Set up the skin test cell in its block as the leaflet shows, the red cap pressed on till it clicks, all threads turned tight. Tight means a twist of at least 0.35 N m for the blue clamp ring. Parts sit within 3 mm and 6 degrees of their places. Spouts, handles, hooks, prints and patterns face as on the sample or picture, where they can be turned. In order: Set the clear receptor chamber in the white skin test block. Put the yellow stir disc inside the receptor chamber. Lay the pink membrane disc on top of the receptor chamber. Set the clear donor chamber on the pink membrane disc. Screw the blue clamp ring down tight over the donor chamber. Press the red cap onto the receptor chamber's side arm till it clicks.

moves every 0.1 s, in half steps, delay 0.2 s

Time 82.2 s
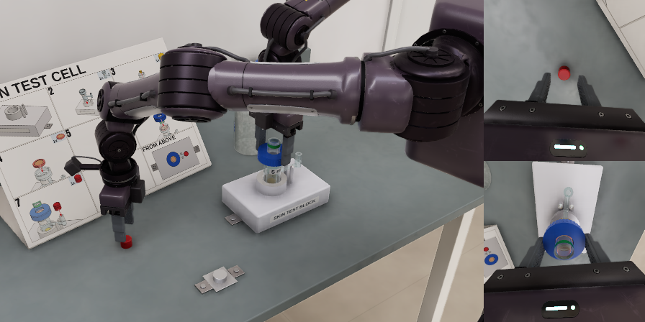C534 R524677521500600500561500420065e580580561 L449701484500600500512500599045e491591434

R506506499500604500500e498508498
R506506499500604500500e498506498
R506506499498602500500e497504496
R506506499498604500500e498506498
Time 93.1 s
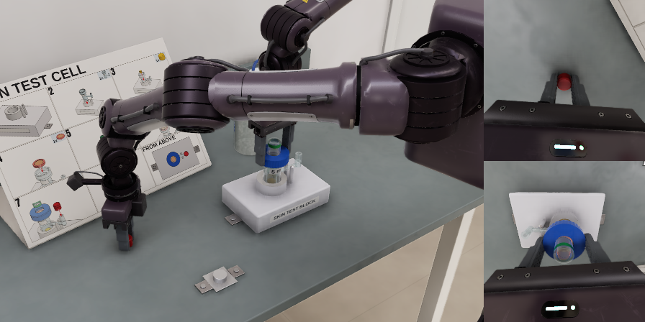C534 R524678521500600500424500435065e580581562 L449709485501600500512500599022e492597437

R504498501500606500500e495496493
R502498500500606500500e495494493 L504498499
R504500499500606500500e498506498
R504498499500604500500e498504498
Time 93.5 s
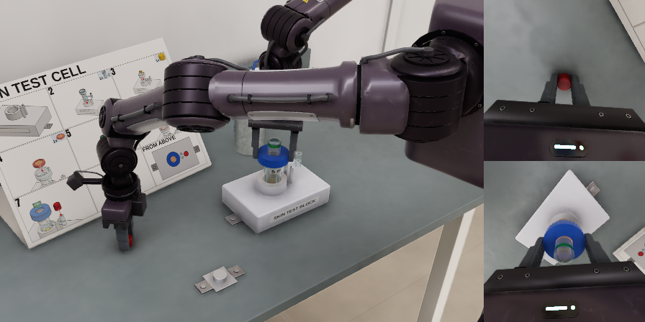C534 R524678521500600500402500521065e580581562 L449709485500600500512500599022e492597437

R504498501500596500500e498508498
R504498499500588500500e497496496
R504500499500584500500
R504498499500584500500e498504498
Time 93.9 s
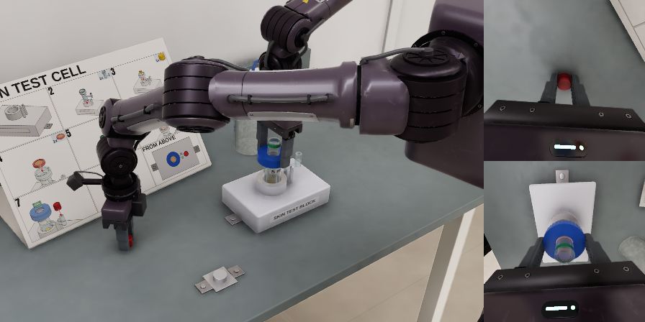C534 R524678521500600500445500584065e580581562 L449709485500600500512500599022e492597437

R504498499498584500500e497498496
R504498501498582500500
R504498499500582500500
R504498499500578500500e498522498
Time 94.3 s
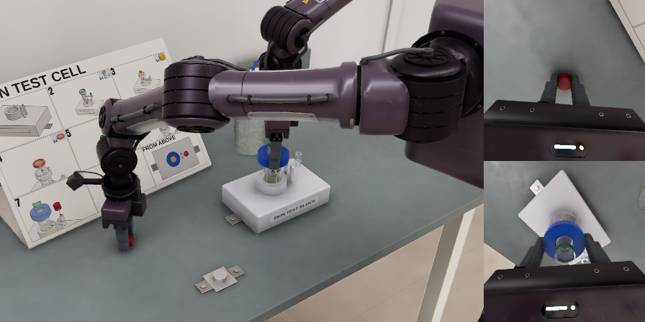C534 R525679521500600500507500600065e580581562 L449709485500600500512500599022e492597437

R502500502500548500500
R502498502500516500500
R504498499
hold
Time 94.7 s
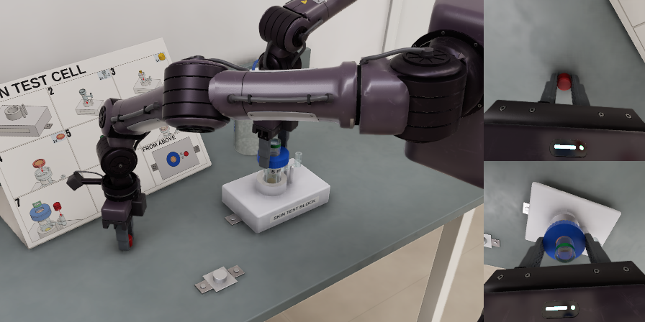C534 R524679521500600500555500583065e580584562 L449709485500600500512500599022e492597437

R504498499500500500513
hold
hold
hold
hold
